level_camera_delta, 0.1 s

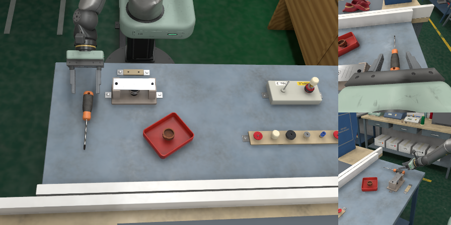R -158 994 677, 6 50 -86, -100 0 -7, 63. Base. Camera 1067, 9 85 52, 99 -10 0

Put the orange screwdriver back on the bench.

R499452519507500501506 B500500500
